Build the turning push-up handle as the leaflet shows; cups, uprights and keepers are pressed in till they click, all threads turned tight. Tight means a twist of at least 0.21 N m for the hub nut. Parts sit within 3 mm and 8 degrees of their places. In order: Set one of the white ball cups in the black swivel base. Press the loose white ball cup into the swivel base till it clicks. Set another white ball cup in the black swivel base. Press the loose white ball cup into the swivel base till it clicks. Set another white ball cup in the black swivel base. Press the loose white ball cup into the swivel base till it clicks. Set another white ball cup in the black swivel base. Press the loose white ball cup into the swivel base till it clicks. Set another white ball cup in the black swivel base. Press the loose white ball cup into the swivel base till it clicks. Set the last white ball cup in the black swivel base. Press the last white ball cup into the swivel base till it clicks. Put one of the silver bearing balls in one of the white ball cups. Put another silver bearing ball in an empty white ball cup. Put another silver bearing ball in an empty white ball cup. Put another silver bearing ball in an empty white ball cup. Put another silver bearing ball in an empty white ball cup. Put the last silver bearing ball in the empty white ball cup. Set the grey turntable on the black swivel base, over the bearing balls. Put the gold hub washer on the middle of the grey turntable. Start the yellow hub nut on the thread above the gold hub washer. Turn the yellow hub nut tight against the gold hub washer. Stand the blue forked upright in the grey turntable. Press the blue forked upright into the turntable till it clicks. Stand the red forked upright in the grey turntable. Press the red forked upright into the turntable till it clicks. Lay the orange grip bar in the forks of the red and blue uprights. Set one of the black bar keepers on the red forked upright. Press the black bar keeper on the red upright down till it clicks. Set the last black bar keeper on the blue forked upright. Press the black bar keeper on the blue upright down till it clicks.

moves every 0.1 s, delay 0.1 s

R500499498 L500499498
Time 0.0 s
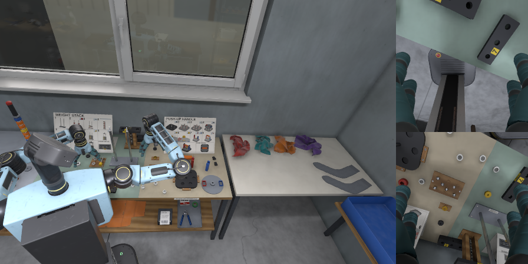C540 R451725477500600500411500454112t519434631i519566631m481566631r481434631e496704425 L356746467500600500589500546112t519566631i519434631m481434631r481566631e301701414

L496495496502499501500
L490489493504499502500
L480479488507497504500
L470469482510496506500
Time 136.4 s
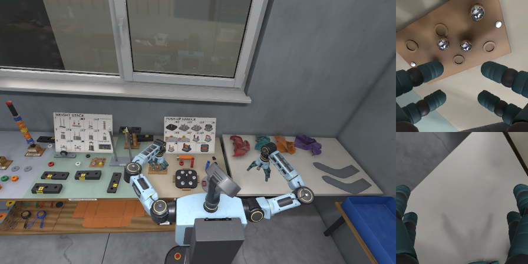C540 R624758473500600499420501560112t519434631i519566631m481566631r481434631e659725409 L451800503493599486587500452034t519525610i519475610m481475610r481525610e431734438

L474501496494519505500
L485501497
L492500498498506502500
hold
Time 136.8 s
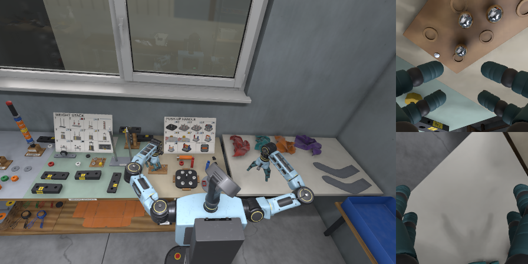C540 R624758473500600499420501560112t519434631i519566631m481566631r481434631e659725409 L443800502485597482576499435034t519525610i519475610m481475610r481525610e431734439

hold
hold
hold
L501507499t500496499i500504499m500504499r500496499
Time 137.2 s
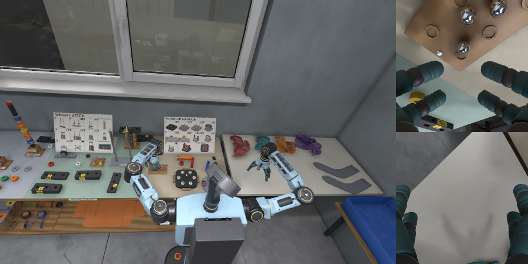C540 R624758473500600499420501560112t519434631i519566631m481566631r481434631e659725409 L442800502484597481575500433034t519525610i519475610m481475610r481525610e431734439

L501515499
L501521499t500495500i500504500m500504500r500495500
L501522499501500500500t500495500i500505500m500505500r500495500
L501518499t500495500i500505500m500505500r500495500
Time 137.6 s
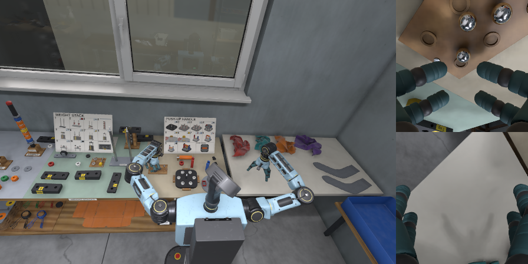C540 R624758473500600499420501560112t519434631i519566631m481566631r481434631e659725409 L443805502484597481575499434024t519520609i519479609m481480609r481520609e432737439

L501513499t500495500i500505500m500505500r500495500
Lt500495500i500505500m500505500r500495500
Lt500495500i500505500m500505500r500495500
Lt500495500i500505500m500505500r500495500
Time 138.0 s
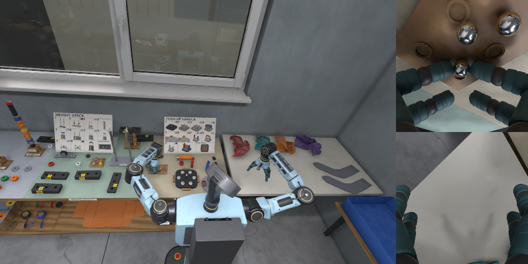C540 R625758473500600499420500560112t519434631i519566631m481566631r481434631e659725409 L443809502484597482575500434013t519514609i519485609m481486609r481514609e432738439

Lt500501500i500499500m500505500r500495500
Lm500505500r500495500
Lm500505500r500495500
Lm500505500r500495500
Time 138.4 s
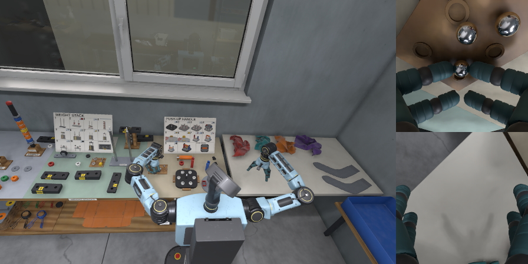C540 R625758473500600499420501560112t519434631i519566631m481566631r481434631e659725409 L443809502484597482575500434014t519514609i519484609m481491609r481509609e432738439

Lm500501500r500499500
Re500499500 L500498499t500498499i500503499m500501498r500499498e502496501
L500494499t500496498i500506497m500503496r500497496
L500489499t500496497i500507496m500505495r500495495
L500485498t500497498i500505497m500503497r500497497
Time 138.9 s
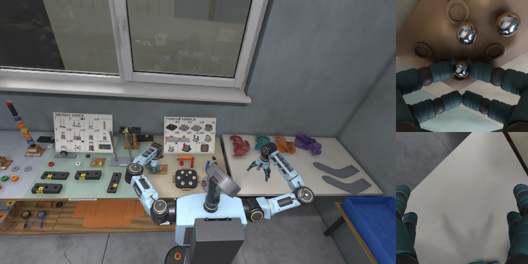C540 R624758473500600499420501560112t519434631i519566631m481566631r481434631e659725409 L443808502484597482575500433011t519513608i519486608m481493608r481506607e432737439

L499488498t500498500i500503499m500502500r500499500
L499492499t500499500i500502499m500501500
hold
Lt500498499
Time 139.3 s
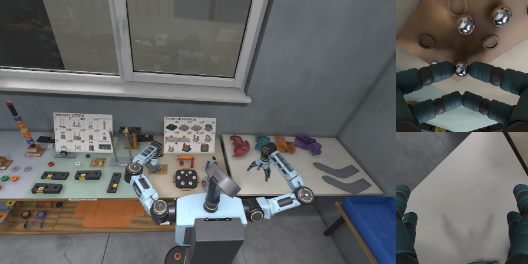C540 R624758473500600499420501560112t519434631i519566631m481566631r481434631e659725409 L443805502484597482575500433012t519514609i519485609m481494608r481507608e431735439

L500499499
hold
L501499498
L506494497
L514489494
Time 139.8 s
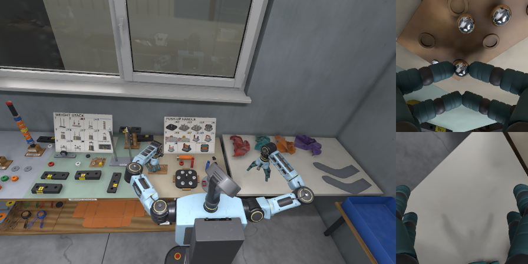C540 R624758473500600499420501560112t519434631i519566631m481566631r481434631e659725409 L443804502484597482575500434012t519513609i519485609m481494608r481507608e431735439

L529488490
L543490485
L558493480
L568495477i500504498m500502499r500498499
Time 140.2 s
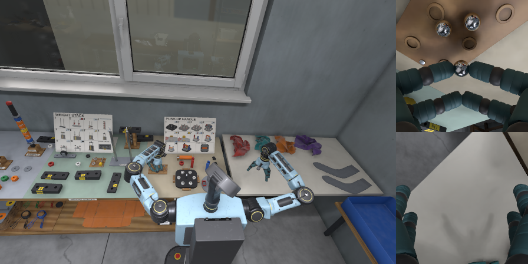C540 R624758473500600499420501560112t519434631i519566631m481566631r481434631e659725409 L450801499484597482575500433012t519513609i519485609m481494608r481507608e431734439

L574497475t500497498r500497498
L575498475i500505497m500503498e521497516
L568499477m500504498r500496498e523495516
L558498480t500496498i500506496m500504497r500496497e522497515
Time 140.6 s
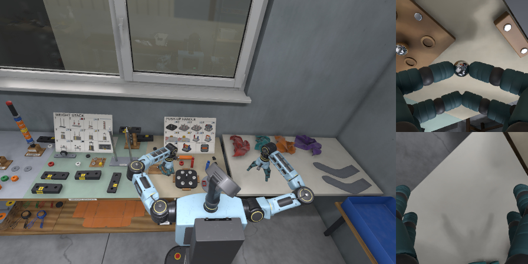C540 R625758473500600499420501560112t519434631i519566631m481566631r481434631e659725409 L472800492483597483575501433011t519513609i519485609m481494608r481506608e435733442

L544499484m500504497
L531499488i500507496m500505497r500495497
L518500493t500497499i500505498m500503499r500497499
Lt500499500i500503499m500501500r500499500
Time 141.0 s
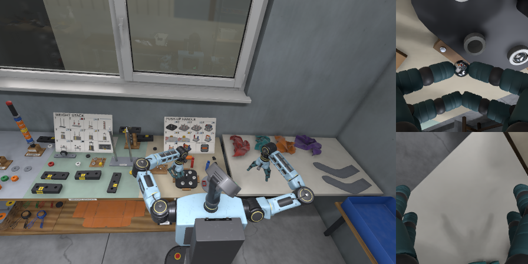C540 R625758473500600499420501560112t519434631i519566631m481566631r481434631e659725409 L489800486483597482575501433011t519513609i519486609m481494608r481506608e442732446

Lt500498499m500501499
hold
hold
L500505499
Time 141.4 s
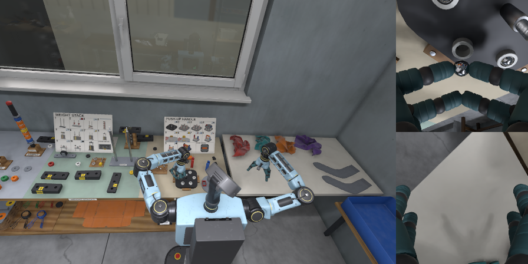C540 R625758473500600499420501560112t519434631i519566631m481566631r481434631e659725409 L490800486484597482575500434011t519513609i519485609m481493608r481506608e442732446

L501510499
L501512499
L500510499
L500507499
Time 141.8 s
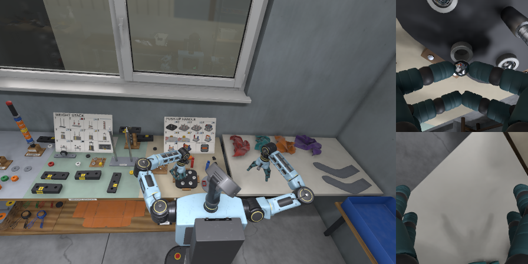C540 R625758473500600499420500560112t519434631i519566631m481566631r481434631e659725409 L491803486484597482575500434011t519513609i519485609m481493608r481506608e443733447

L499505499
hold
hold
hold
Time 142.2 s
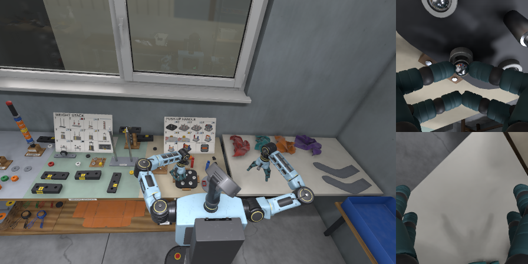C540 R625758473500600499420500560112t519434631i519566631m481566631r481434631e659725409 L491804486484597482575500434011t519513609i519485609m481493608r481506608e443734447

hold
Lt500499499i500502499m500501499r500499499
Lt500500501i500501500m500500501r500499500
Lt500502500i500498500m500498500r500502500
Lt500505500i500496500m500496500r500505500
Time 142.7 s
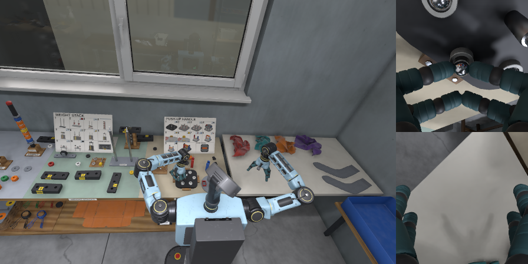C540 R625758473500600499420500560112t519434631i519566631m481566631r481434631e659725409 L491804486484597482575500434012t519513609i519485610m481493609r481507609e443734447

Lt500511500i500490500m500486500r500515500
Lt500511501i500489501m500484501r500517501
L500499499t500507500i500494500m500487501
hold
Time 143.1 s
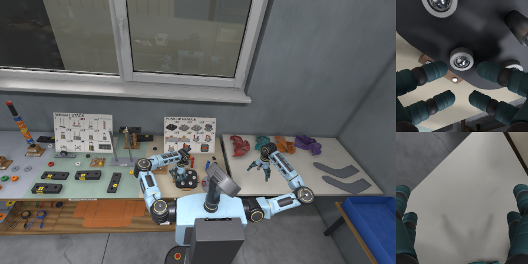C540 R625758473500600499420500560112t519434631i519566631m481566631r481434631e659725409 L491804486484597482575500434033t519524610i519475610m481480610r481521609e443734447

hold
hold
L499499499m500499500
L499498499
L499494499
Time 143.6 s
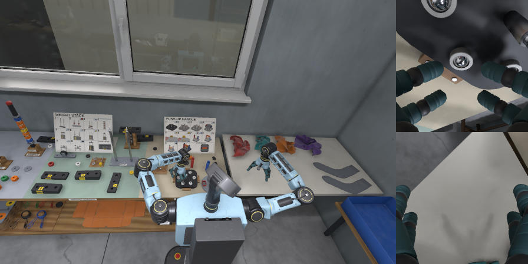C540 R625758473500600499420500560112t519434631i519566631m481566631r481434631e659725409 L491804485484597482575500434034t519525610i519475610m481475610r481525610e443734447

L499489499
L499481499500498500500
L497472501500495500500
L493471504500487500500
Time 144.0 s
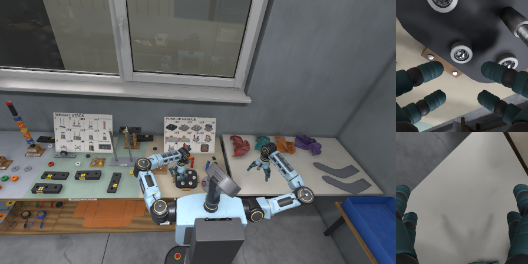C540 R625758473500600499420501560112t519434631i519566631m481566631r481434631e659725409 L490799486484597482576500435034t519525610i519475610m481475610r481525610e442732446

L488476508500475500500
L483486512500465500500
L480495515500458500500
L478501516500454500500
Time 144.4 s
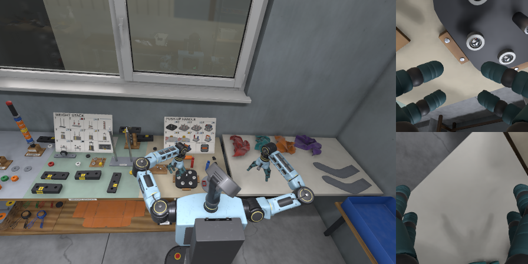C540 R625758473500600499420500560112t519434631i519566631m481566631r481434631e659725409 L487794489491597478592500462034t519525610i519475610m481475610r481525610e440731445

L477505516500453500500e493504496
L476506516500452500500e492503495
L476506516500452500500
L477506516500452500500
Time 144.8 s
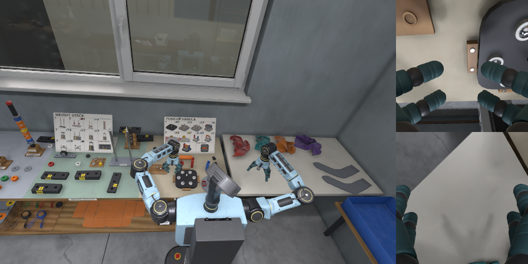C540 R625758473500600499420500560112t519434631i519566631m481566631r481434631e659725409 L480795495503597476599500513034t519525610i519475610m481475610r481525610e437732443

L477506516500452500500
L477506516500452500500
L477506515501452500500
L478506515501452500500
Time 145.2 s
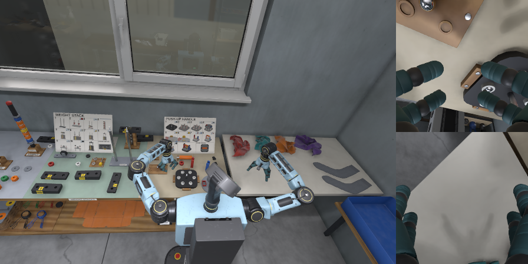C540 R625758473500600499420500560112t519434631i519566631m481566631r481434631e659725409 L473797500515597480579500561034t519525610i519475610m481475610r481525610e434734441

L477506515501453500500
L479505514500456500500
L482505512500461500500
L486504510500469500500
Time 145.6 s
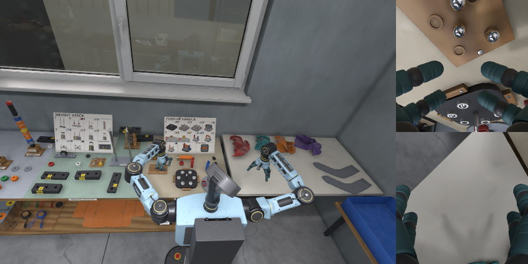C540 R624758473500600499420500560112t519434631i519566631m481566631r481434631e659725409 L468799505522597489546500589034t519525610i519475610m481475610r481525610e431735439

L489503507500477500500
L493501504500485500500
hold
hold
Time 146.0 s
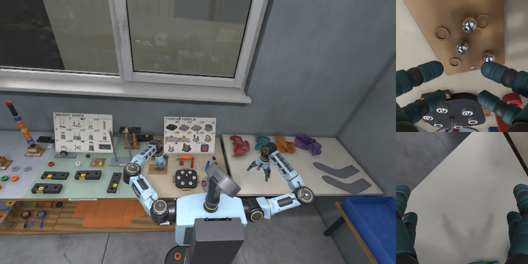C540 R624758473500600499420501560112t519434631i519566631m481566631r481434631e659725409 L464800507524597494522500598034t519525610i519475610m481475610r481525610e430735438

hold
hold
hold
L500508499t500495499i500504499m500504499r500496499e502500501
L500516499
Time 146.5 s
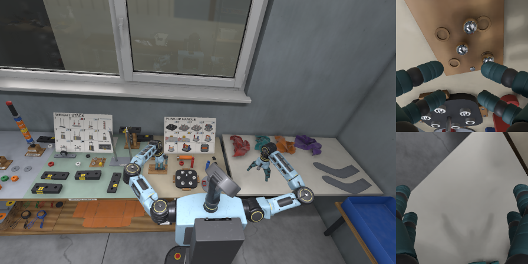C540 R624758473500600499420501560112t519434631i519566631m481566631r481434631e659725409 L464800508524597495520500598033t519524609i519475610m481475610r481525610e430735437

L501521499i500504499m500504499r500496499
L501521499t500495500i500505500m500505500r500495500
L500517499i500505500m500505500r500495500
L500513499t500495500i500505500m500505500r500495500
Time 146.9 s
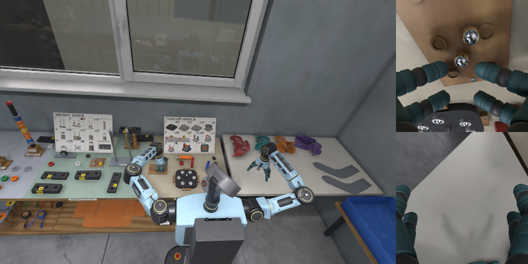C540 R624758473500600499420501560112t519434631i519566631m481566631r481434631e659725409 L465806508524597495520500598022t519519609i519480609m481480609r481520609e430737438

Lt500495500i500505500m500505500r500495500
Lt500495500i500505500m500505500r500495500
Lt500495500i500505500m500505500r500495500
Lt500501500i500499500m500505500r500495500
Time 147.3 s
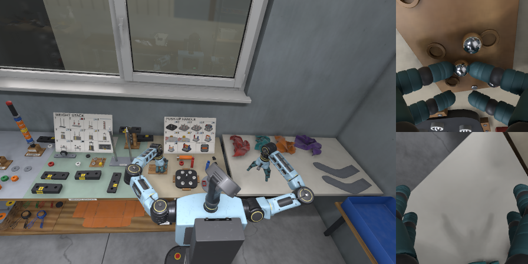C540 R625758473500600499420500560112t519434631i519566631m481566631r481434631e659725409 L465808508524597495520500598012t519513609i519485609m481487609r481513609e431738438

Li500499500m500505500r500495500
Lm500505500r500495500
Lm500505500r500495500
Lm500505500r500495500
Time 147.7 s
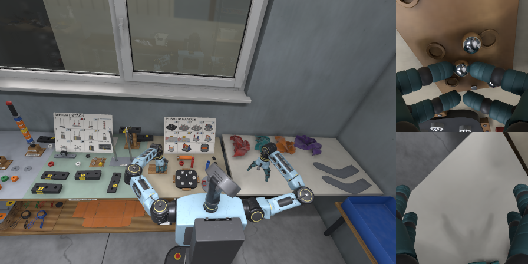C540 R625758473500600499420501560112t519434631i519566631m481566631r481434631e659725409 L465809508524597495520500598014t519515609i519485609m481492609r481507609e431738438

L499498498t500498500i500502499m500501499r500499499
L499494498t500497498i500505497m500503496r500498496
L499489499t500496497i500507496m500505495r500496495
L500485499m500504496
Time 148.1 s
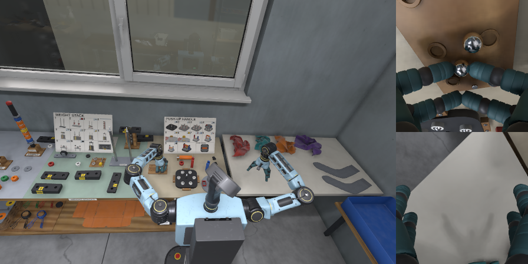C540 R624758473500600499420501560112t519434631i519566631m481566631r481434631e659725409 L464807507524597495520500598011t519513608i519486608m481494608r481506607e430737438

L500487499t500497499i500504498m500503498r500497498
Lt500499500i500502500m500501500r500499500
Li500502499
hold
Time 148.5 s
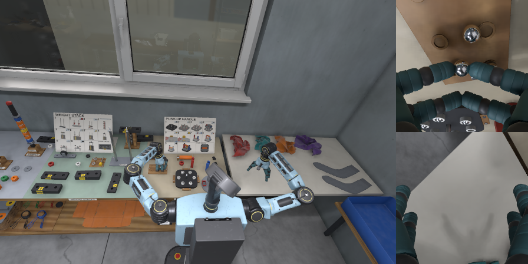C540 R625758473500600499420501560112t519434631i519566631m481566631r481434631e659725409 L464804507524597495520500598012t519514609i519485609m481494608r481507608e430736438

Lt500498499
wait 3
L506493499500495500500
L514486499500489500500
L528482499500480500500
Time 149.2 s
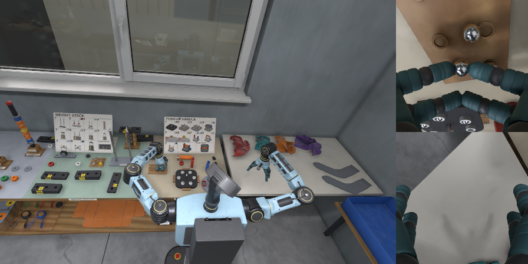C540 R624758473500600499420501560112t519434631i519566631m481566631r481434631e659725409 L465803507524597495518500598012t519514609i519485609m481494608r481507608e430735438

L541482500500470500500
L554484500500461500500i500503498
L564485500500454500500i500504498m500502498r500497498
L570486500500450500500t500497499m500503498e521480514
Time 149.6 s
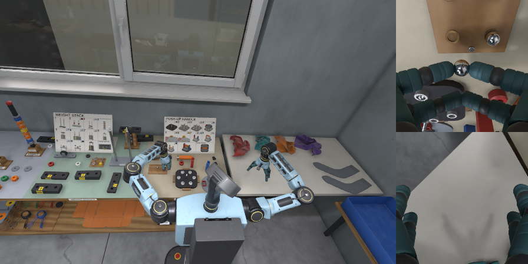C540 R624758473500600499420501560112t519434631i519566631m481566631r481434631e659725409 L478798508524597503486500599012t519514609i519485609m481494608r481507608e431732439

L573486500500447499500t500497498i500505497m500504497r500496497e530477519
L573487499500447499500t500496498i500506496
L570489499500448499500i500507496m500505497r500495497
L561499499501455499500
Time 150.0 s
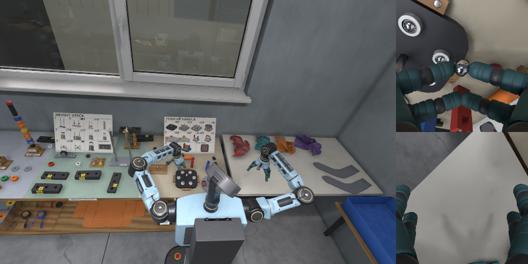C540 R625758473500600499420501560112t519434631i519566631m481566631r481434631e659725409 L501794508518597515435500576011t519513609i519486609m481494608r481506608e442724445

L549510499501464499500
L531517499501477499500
L516520499
L505515499500495499500
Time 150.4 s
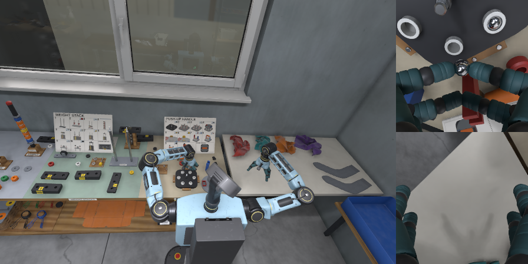C540 R625758473500600499420501560112t519434631i519566631m481566631r481434631e659725409 L516797508511597521412500547011t519513609i519486609m481494608r481506608e453723449

L501508499500498499500t500497498i500504498m500503498r500497498
Lt500498499i500503499m500501499r500499499
hold
hold
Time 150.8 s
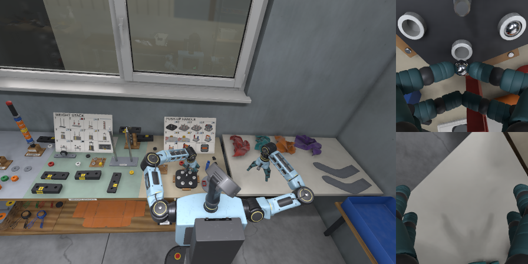C540 R625758473500600499420501560112t519434631i519566631m481566631r481434631e659725409 L517800508511597522411500545011t519513609i519486609m481494608r481506608e453724450

L500505500
L500510501
L500512501
L499510500
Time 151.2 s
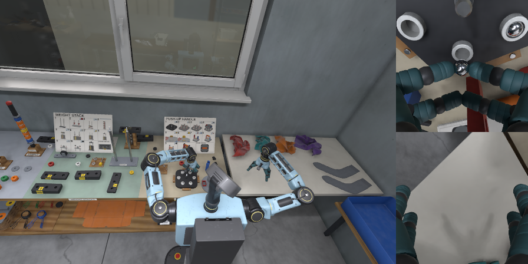C540 R625758473500600499420500560112t519434631i519566631m481566631r481434631e659725409 L517802508511597521411500545011t519513609i519486609m481494608r481507608e454726450

L499507499
L499505499
hold
hold
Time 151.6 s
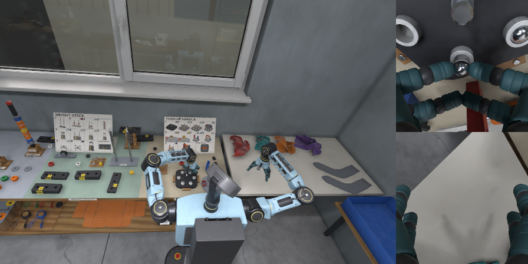C540 R625758473500600499420501560112t519434631i519566631m481566631r481434631e659725409 L517804508511597522411500545011t519513609i519486609m481494608r481507608e454727451

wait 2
Lt500499500i500502499r500499500
Lt500500501i500499500m500499500r500499500
L499499499t500502500i500498500m500498500r500502500
Lt500505500i500496500m500496500r500505500
Lt500511500i500490500m500486500r500515500
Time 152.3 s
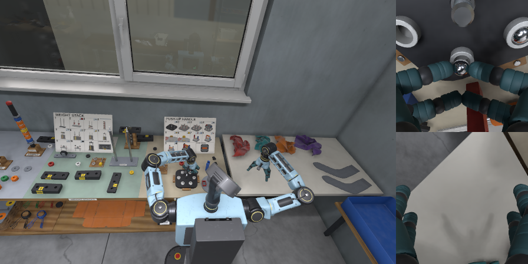C540 R625758473500600499420500560112t519434631i519566631m481566631r481434631e659725409 L517804508511597522411500545015t519514609i519484610m481492609r481508609e454727451

Lt500511501m500483501r500516501
L500499499t500507500i500494500r500513501
hold
hold
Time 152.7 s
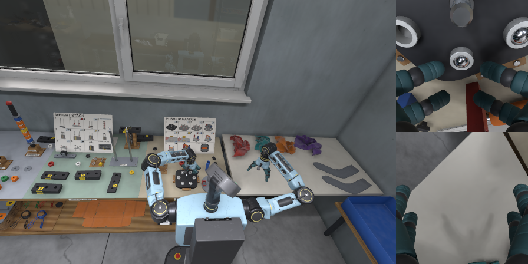C540 R625758473500600499420501560112t519434631i519566631m481566631r481434631e659725409 L517804508511597522411500545034t519525610i519475610m481476610r481523609e454727451

hold
L499499499
L499498499
L499494499
L499488499
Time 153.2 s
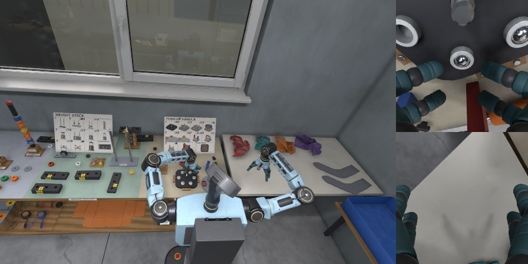C540 R625758473500600499420500560112t519434631i519566631m481566631r481434631e659725409 L517804508511597522411500545034t519525609i519475610m481475610r481525610e454726451

L494483499499500501500
L484480498497500501500
L467482498494500503500
L449486498491500504500
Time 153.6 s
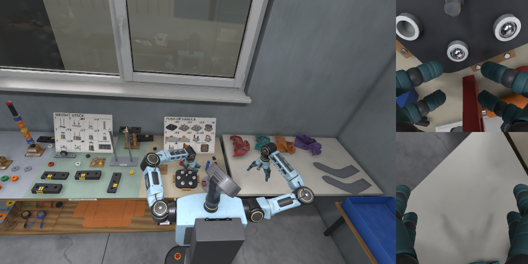C540 R625758473500600499420500560112t519434631i519566631m481566631r481434631e659725409 L513799508510598519410500545034t519525609i519475610m481475610r481525610e451724449

L434492498488500506500
L424496497485500507500
L419498497484500508500e481502490
L416499496483500508500e485503492
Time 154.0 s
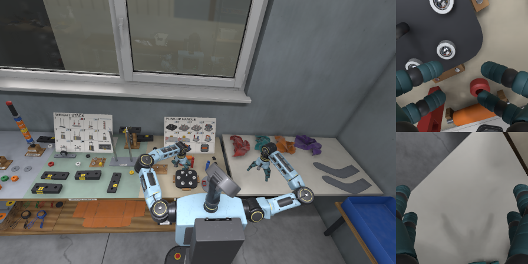C540 R625758473500600499420500560112t519434631i519566631m481566631r481434631e659725409 L491797508503600506410500545034t519525609i519475610m481475610r481525610e443725446

L415499496483500508500
L416499496483500508500
L421501496485500508500
L431503496487500507500
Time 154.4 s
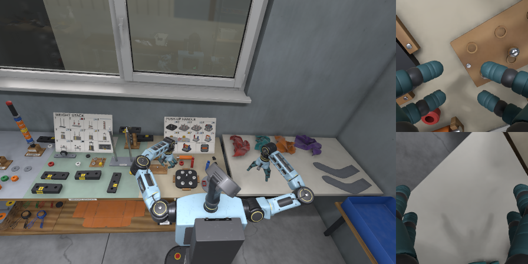C540 R625758473500600499420500560112t519434631i519566631m481566631r481434631e659725409 L465796508495599488410501545034t519525609i519475610m481475610r481525610e440726444

L447506497490500506500
L464510497493500504500
L479511498
L490508499498500502500
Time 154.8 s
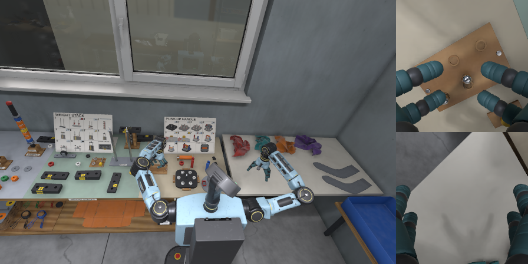C540 R624758473500600499420501560112t519434631i519566631m481566631r481434631e659725409 L452798507491597479410501544034t519525609i519475610m481475610r481525610e440729445

hold
hold
hold
hold
L500508498t500495499i500504499m500504499r500496499
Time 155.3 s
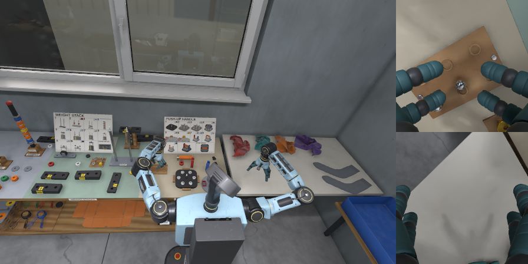C540 R625758473500600499420501560112t519434631i519566631m481566631r481434631e659725409 L450800507489597478410500544034t519525609i519475610m481475610r481525610e441730445

L500515497
L500521497t500495500i500504500m500504500r500495500
L500522498t500495500i500505500m500505500r500495500
L500518498t500495500i500505500m500505500r500495500
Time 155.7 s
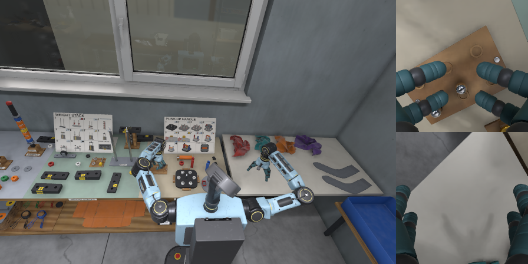C540 R625758473500600499420501560112t519434631i519566631m481566631r481434631e659725409 L450805507489597478410500544025t519520609i519478609m481478609r481521609e441733446

L500513499t500495500i500505500m500505500r500495500
Lt500495500i500505500m500505500r500495500
Lt500495500i500505500m500505500r500495500
Lt500495500i500505500m500505500r500495500
